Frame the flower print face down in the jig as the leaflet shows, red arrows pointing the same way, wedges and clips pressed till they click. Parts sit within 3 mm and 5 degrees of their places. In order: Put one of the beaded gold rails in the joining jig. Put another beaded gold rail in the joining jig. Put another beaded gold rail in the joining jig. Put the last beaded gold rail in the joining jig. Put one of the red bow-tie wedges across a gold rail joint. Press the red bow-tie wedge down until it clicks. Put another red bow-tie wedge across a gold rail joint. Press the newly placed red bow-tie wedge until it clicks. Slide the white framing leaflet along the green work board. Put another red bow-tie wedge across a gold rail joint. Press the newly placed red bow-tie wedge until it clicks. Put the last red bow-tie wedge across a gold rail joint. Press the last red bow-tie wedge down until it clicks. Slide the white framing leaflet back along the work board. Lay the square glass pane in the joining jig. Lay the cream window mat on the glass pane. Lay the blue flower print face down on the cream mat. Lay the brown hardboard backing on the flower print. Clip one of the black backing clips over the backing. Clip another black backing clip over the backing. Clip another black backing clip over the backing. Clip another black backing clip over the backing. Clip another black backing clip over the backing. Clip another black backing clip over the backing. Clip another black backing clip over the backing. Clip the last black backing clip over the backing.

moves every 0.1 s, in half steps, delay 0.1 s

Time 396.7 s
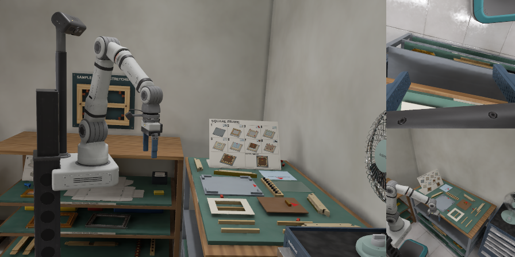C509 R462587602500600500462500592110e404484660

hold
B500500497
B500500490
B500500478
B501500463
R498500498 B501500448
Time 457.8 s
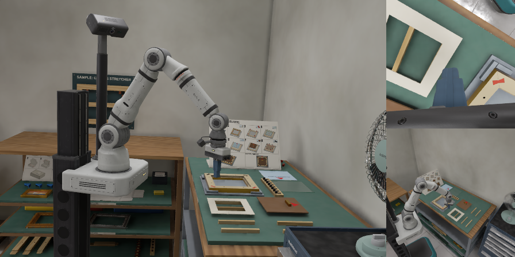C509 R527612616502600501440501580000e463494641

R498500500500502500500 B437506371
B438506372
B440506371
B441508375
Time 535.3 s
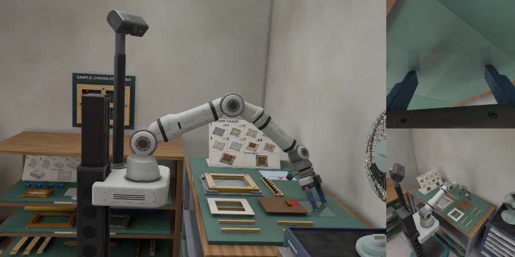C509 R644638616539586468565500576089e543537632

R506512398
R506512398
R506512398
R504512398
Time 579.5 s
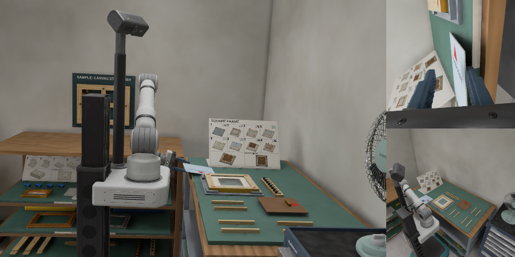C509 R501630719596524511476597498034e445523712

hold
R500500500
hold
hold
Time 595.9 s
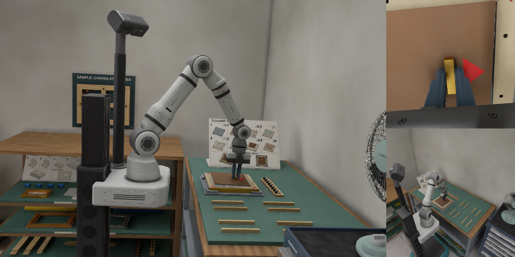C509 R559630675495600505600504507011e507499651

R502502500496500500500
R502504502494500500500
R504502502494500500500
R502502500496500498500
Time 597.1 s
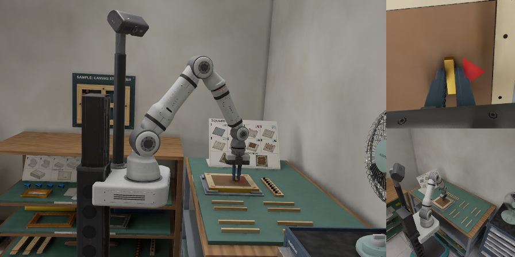C509 R560632675500600501600500507011e507499653

R500500500500500500510
hold
hold
hold
R498496500
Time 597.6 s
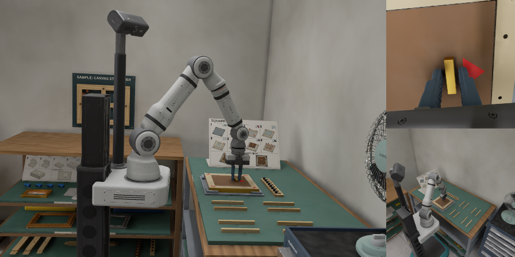C509 R560632675500600501600500507021e508499653

R498484500
R500468500
R500446500
R500432500
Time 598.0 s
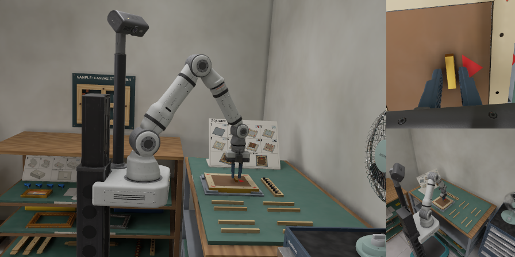C509 R560628675500600501600500507021e505498652

R500436500
R500454500
R500478500
R500492500
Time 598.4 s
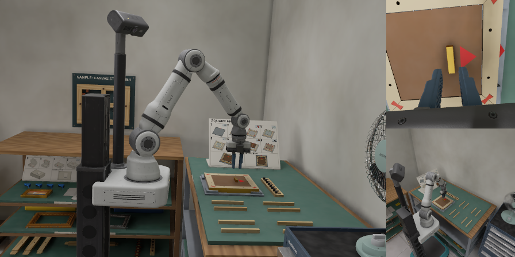C509 R560616675500600501600500507021e498493649

hold
hold
R518506503500500500503
R539514511
R567524518
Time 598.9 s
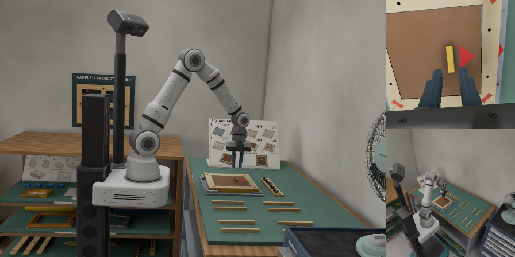C509 R560616676500600501600500507021e499493649

R589530524
R603534527
R608536529
R607536527498500500500
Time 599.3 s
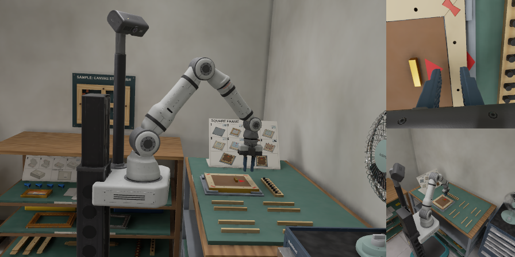C509 R577622680500600501600500507024e512503653

R599534524
R577526521
R553516515
R526506508
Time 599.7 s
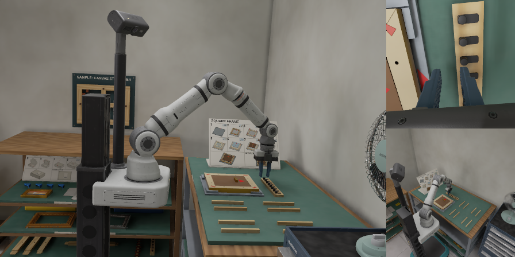C509 R597629685499600500600501507024e526517658

hold
R500500500
hold
R500502500
R500514502500502498500
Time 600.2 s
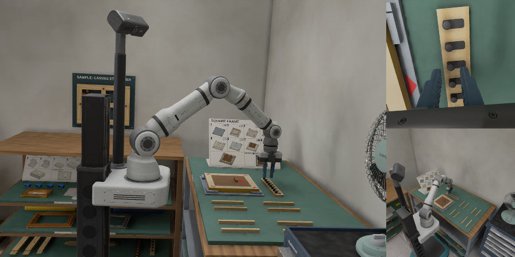C509 R600630686499600500600500507024e528520658

R500526502
R500532502
R500528500
R500516500
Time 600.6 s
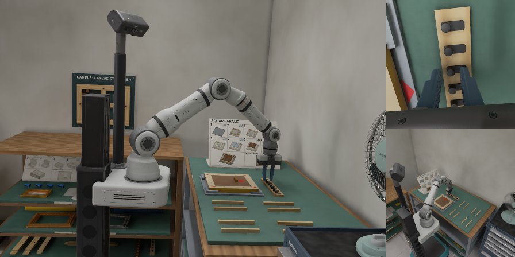C509 R601634687500600500600500506024e529522659

hold
hold
R500500500500500500476
hold
hold
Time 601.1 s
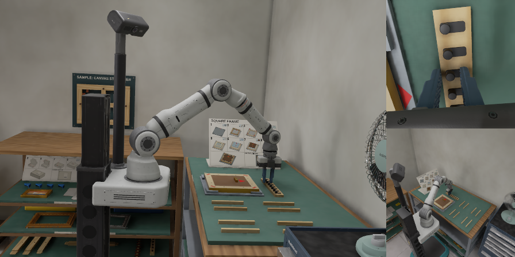C509 R601636687500600500600500506024e530523659

hold
hold
hold
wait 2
R500480500
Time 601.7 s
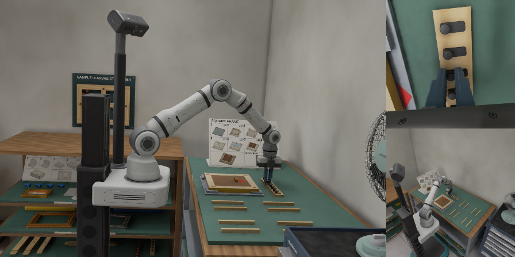C509 R601636687500600500600500506010e530523659

R498462500500498500500
R488448501500488498500
R478448501500472498500
R478464501498446500500
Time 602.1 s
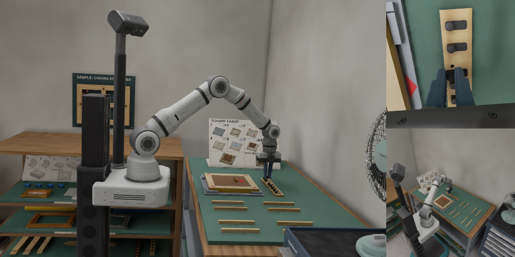C509 R599629687501600500599499512010e527519658

R484484501498424502500
R486498501498412502500
R482498501500410502500
R478498501500408500500
